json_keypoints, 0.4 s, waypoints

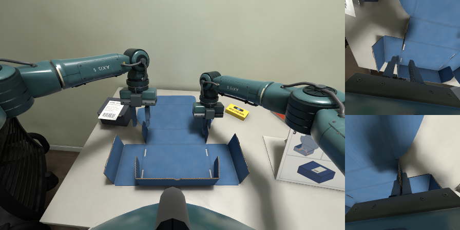R 531 -135 35, -31 -1 -95, 0 -100 1, 2. L 490 110 130, -33 1 -95, -4 -100 0, 34. Base. Head 0 44. Camera 111 0 534, 72 0 -70, 0 -100 0
{"right": {"points": [568.1, -134.4, 149.3, 531.4, -124.2, 35.0, 531.6, -146.5, 35.1]}, "left": {"points": [528.8, 108.5, 243.5, 488.6, 82.8, 130.1, 491.0, 136.6, 129.9]}, "base": [0.0, 0.0, 0.000], "head": [0.000, 0.769]}

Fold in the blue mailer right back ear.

{"right": {"points": [525.4, -136.0, 163.0, 521.3, -126.5, 43.0, 521.4, -147.2, 43.1]}, "left": {"points": [529.0, 108.2, 243.3, 488.7, 82.6, 130.0, 491.1, 136.4, 129.8]}, "base": [-0.3, 0.1, 0.000]}
